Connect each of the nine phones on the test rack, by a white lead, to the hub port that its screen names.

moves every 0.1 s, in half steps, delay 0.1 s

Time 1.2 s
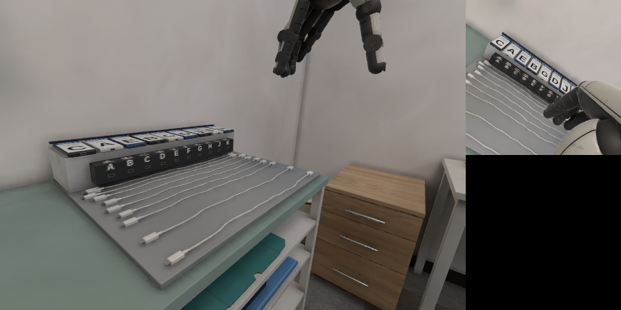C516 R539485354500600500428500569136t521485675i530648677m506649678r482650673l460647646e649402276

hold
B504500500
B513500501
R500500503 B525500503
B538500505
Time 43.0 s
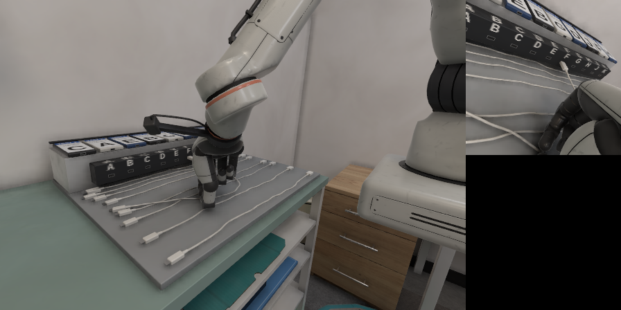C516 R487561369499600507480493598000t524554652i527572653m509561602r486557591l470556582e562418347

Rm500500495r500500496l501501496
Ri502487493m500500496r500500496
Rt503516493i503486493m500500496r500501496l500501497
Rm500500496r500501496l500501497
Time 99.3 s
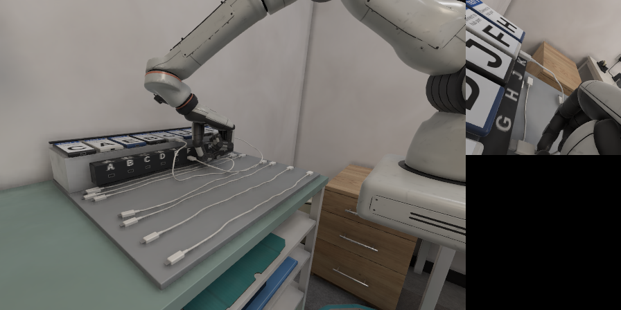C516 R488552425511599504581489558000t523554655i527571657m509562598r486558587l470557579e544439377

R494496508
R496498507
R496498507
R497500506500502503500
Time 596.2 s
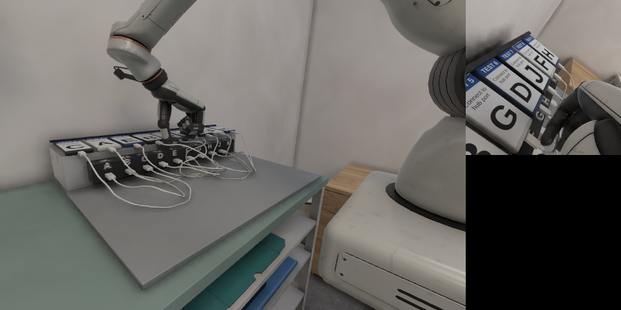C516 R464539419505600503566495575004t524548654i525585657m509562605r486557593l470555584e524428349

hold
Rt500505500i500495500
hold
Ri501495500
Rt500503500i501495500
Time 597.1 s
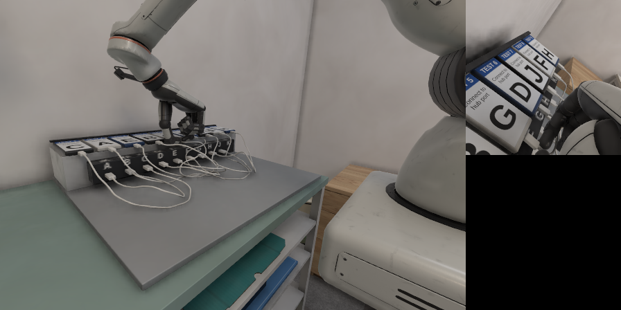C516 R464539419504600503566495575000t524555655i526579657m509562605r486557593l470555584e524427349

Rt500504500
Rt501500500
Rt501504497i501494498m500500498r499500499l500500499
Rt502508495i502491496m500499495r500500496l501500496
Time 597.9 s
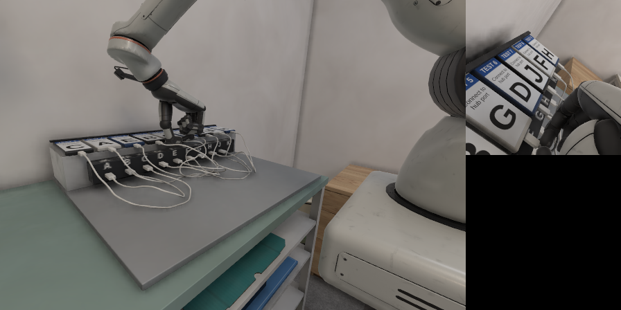C516 R464539419504600503566495575000t524559654i526579656m509562600r486557589l470556580e524427349

Rm500501497r500501497
Rm500501500r499502499
Rt501503499m500500501r499501501l500500501
Rt501504498i501496498
hold
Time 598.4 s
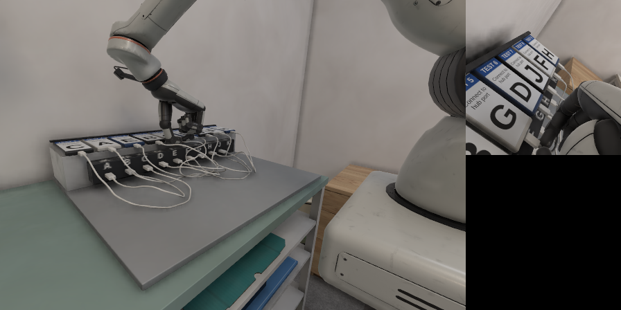C516 R463539419504600503566495575000t524558654i526579656m509562597r486558587l469557578e524428349

Rt501503499i501497499m500500501l501500501
Rm500500502r500500501
R501498501r500500502l501499502
R501498504m500500502
R500496506
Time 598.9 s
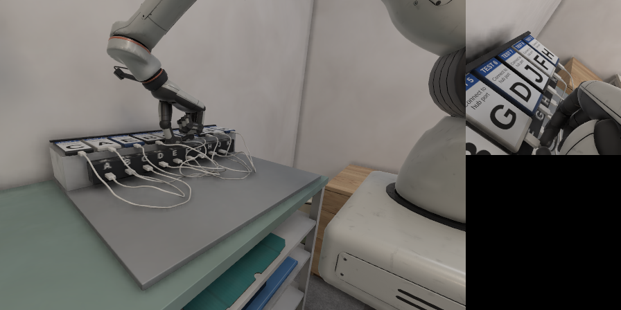C516 R464539419504600503566495575000t524558655i526580657m509562599r486558588l470556580e524427349

R497496508
R496496507i500496498
R494496508
R493496507t501503498
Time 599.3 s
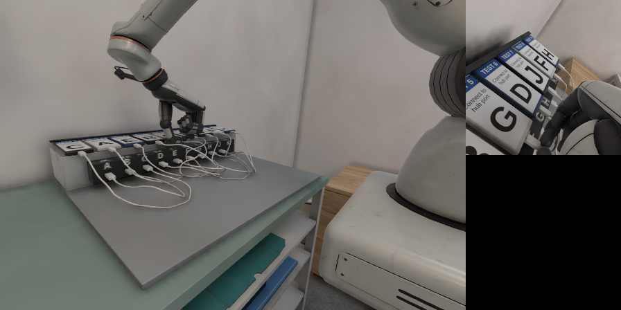C516 R463539420505600503567495574000t524559654i526580657m509562600r486558589l470556580e524428349

R493498507t501504498i501495498
R493498507t502505498i501494497m500500499r500501499l500500499
Rt502505498
Rt502506497i501493496m500500498r500501498
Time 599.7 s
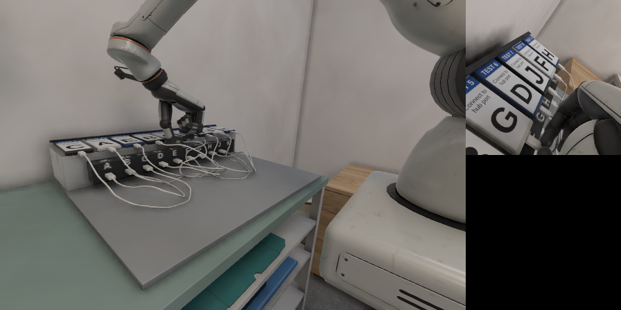C516 R463539420504600503567495574000t523559654i526580657m509562598r486558588l469556580e524428349

hold
Rt502507497i501492496r500500498l501501499
R491496508
Rt503508496i502491495m500501498l501501498
R491498511i502490495r500500499
R488498511t503509495i502489494r500501499
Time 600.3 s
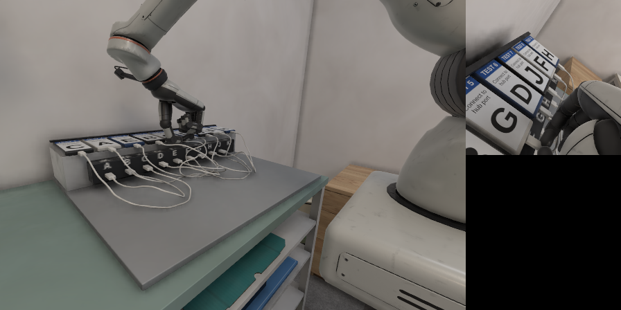C516 R463539420504600503567495574000t523560654i526580657m510563596r486558586l470557578e524428350

Rm500500499r500501498l500500499
R488496511
Rt503510495i502488494m500500498l500500499
Rt504511494i503487493
hold
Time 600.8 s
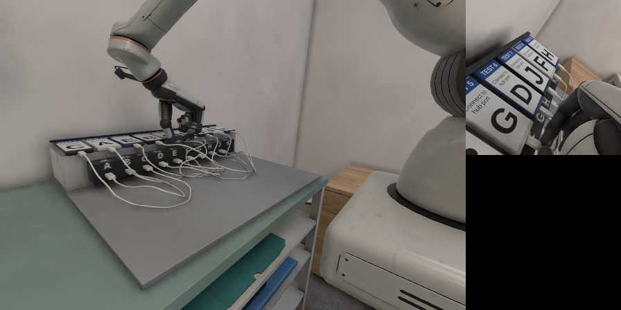C516 R463539420504600503567495574000t522560654i526580657m510563594r486559584l469557576e524429350

R491498508t504512494i503486493m500500499r499501499l501501499
R494498505
R496496504t503510494i502487493r500500499l500500499
R496496504t502501497i501494496m499499505r500499503l501499502
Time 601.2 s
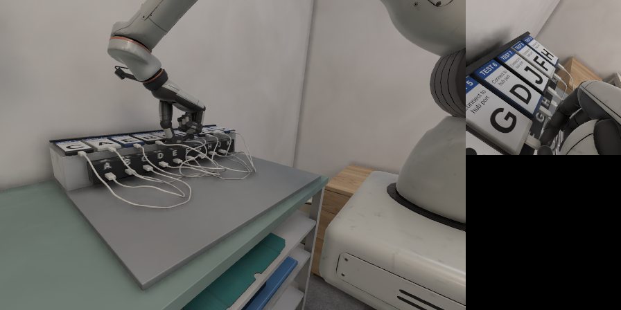C516 R463539420504600503567495574000t523561654i526579657m510563593r486560583l469558576e524428349

Rt501492501i499502499m499499510r501496506l501498507
Rt501489502i499505500r500496506l501498507
Rt501489502i499506501m500500507r500497505l500499506
Rt501491501i499504500r500500503
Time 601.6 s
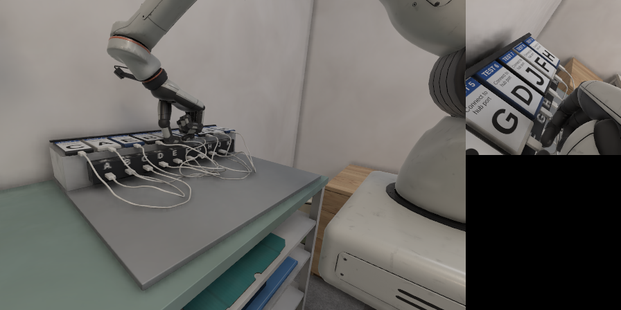C516 R462539420504600503566495575001t524551655i525584657m509561603r486555590l470556583e524428349

Rt500497500l500500502
Rt500501500i500500499r500501502
Ri500499500
Rr499501502
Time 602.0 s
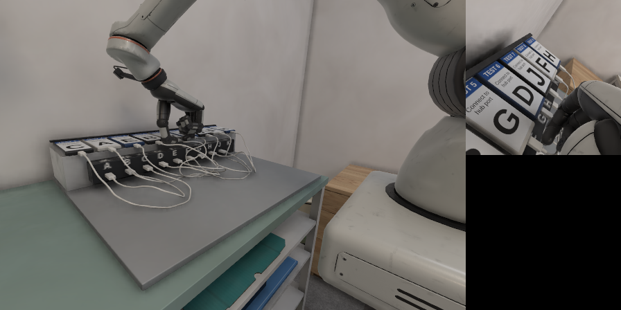C516 R463539420505600503566495575004t524549655i525586657m509561605r486556593l469556585e524428350

Ri500499500
R504494499
R506488497
R506480497
R509474492
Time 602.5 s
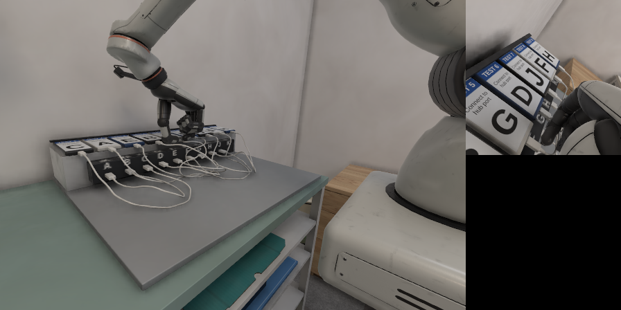C516 R463537420505600503566495575003t524549655i525585657m509561605r486557594l469556585e525427349

R517468486
R525472482
R529484478
R544496467
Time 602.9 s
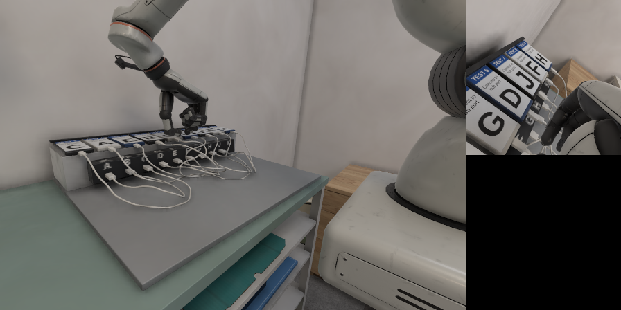C516 R467532417504600503566495575003t524549655i525585657m509561605r486557594l469556585e530422346

R567500454
R584498449
R591500456
R594508480
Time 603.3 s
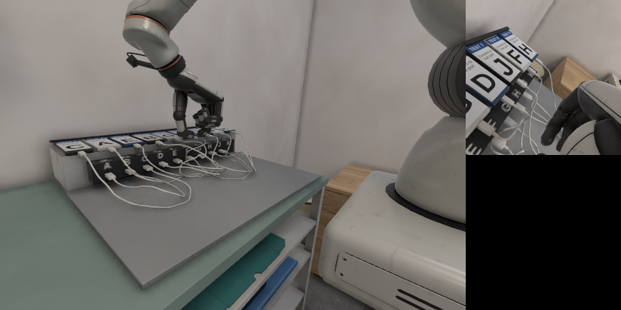C516 R479532408504600504566495575003t524549655i525585657m509561605r486557594l469556585e538415341

R596514512
R585518541
R569520562
R541520579
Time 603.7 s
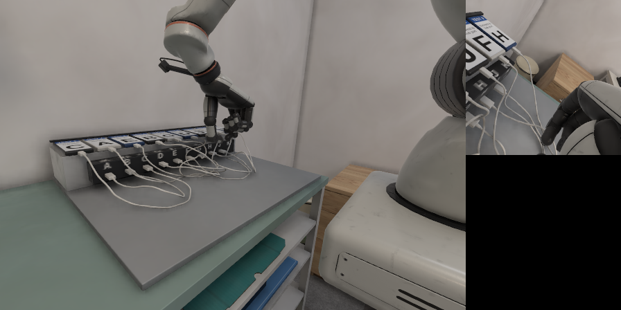C516 R500535411504600503566495575003t524549655i525585657m509561605r486557594l469556585e550409341

R514518597
R497522602
R491528596
R493530575
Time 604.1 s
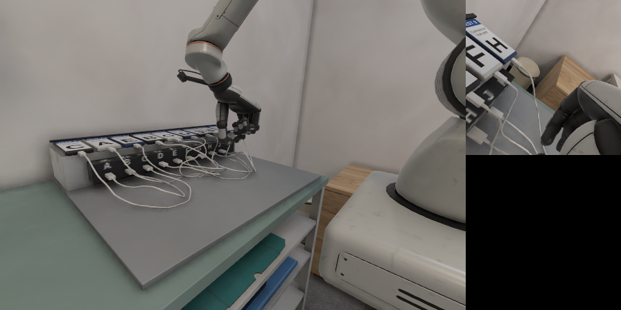C516 R503540431505600502566496575003t524549655i525585657m509561605r486557594l469556585e544415352

R497528549
R498518524
R498508510
hold
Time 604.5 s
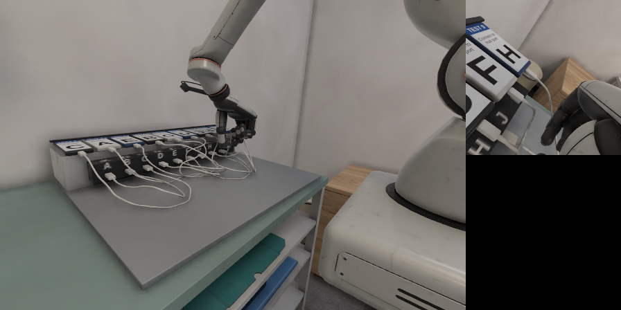C516 R502546441505600502566495575003t524549655i525585657m509561605r486557594l469556585e541419357

hold
hold
R497504506
R493512512
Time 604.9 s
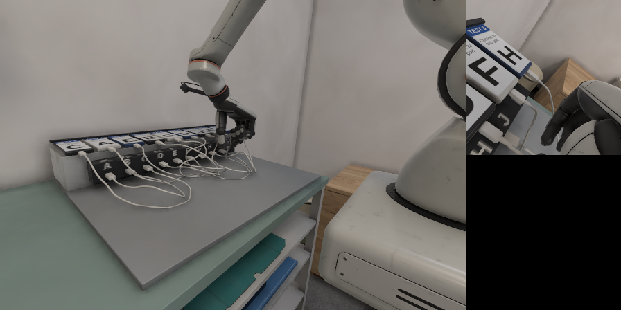C516 R502546441505600503566495575003t524549655i525585657m509561605r486557594l469556585e541419357

R489520518
R489522518
R493522512
R497518506
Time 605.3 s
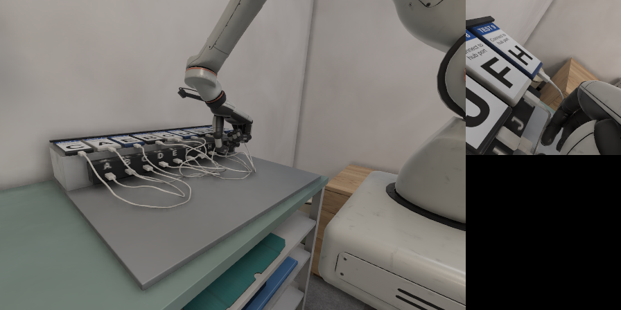C516 R500551445505600503566495575003t524549655i525585657m509561605r486557594l469556585e538423361

R500514500
R500508500
R501504499
hold
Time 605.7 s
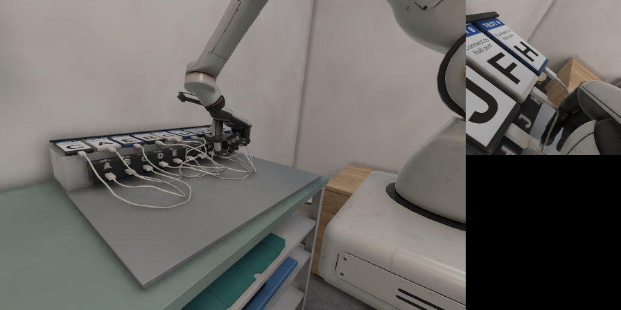C516 R499553445505600503566495575003t524549655i525585657m509561605r486557594l469556585e537425362

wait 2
Rt500504500i500495500
hold
Rt500504500i501495500
Rt500504500i501495500
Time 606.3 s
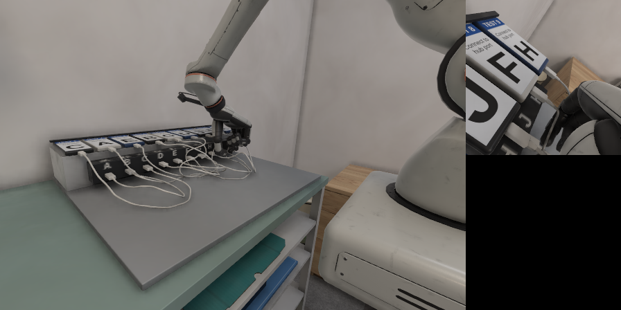C516 R499554445504600503566495575000t524551655i526582657m509561605r486557594l469556585e537424362

Rt500504500i501495500
Ri500498500
Rt500505499i499500499
Rt500506499
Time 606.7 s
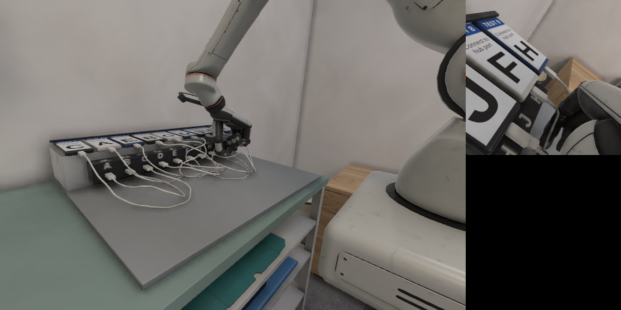C516 R499554445505600503566495575000t524554656i526579658m509561605r486557594l469556585e537425362

Ri500500499
Rt501504497i501496498
Rt502511493i502488494m500500497r500501497l501500497
Rt503517489i504482490m500499495r500500496l501501496
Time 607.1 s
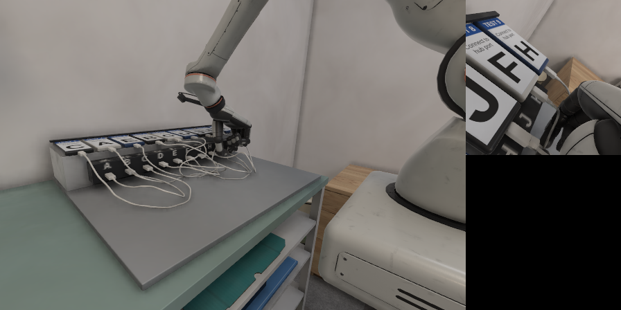C516 R499554445505600503566495575000t524556656i526580657m509561605r486557594l469556585e537425362

Rt503519489i504481489r500500496
Rm500500495r500500496l501501496
Ri497483490m500500495r500500496
Rt503516491i502485491r500501496l501501497
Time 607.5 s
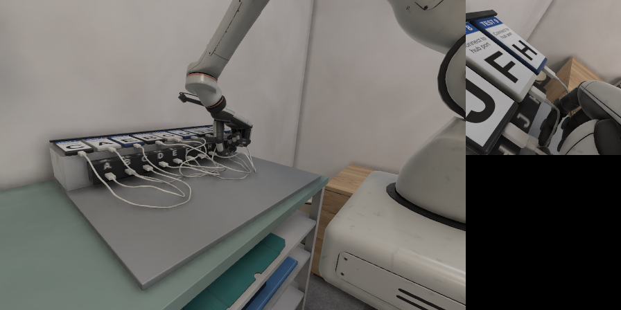C516 R500554445504600503566495575000t524559654i526577656m509561599r486557588l470557580e537425362

Rt503514493i503486493m500500496r500501496l500501497
Rt502515492i501486492m500500496r500501496l500501497
Ri500485491m500501496r500501496l500501497
Rt502516491i500484491m500501497l500501497
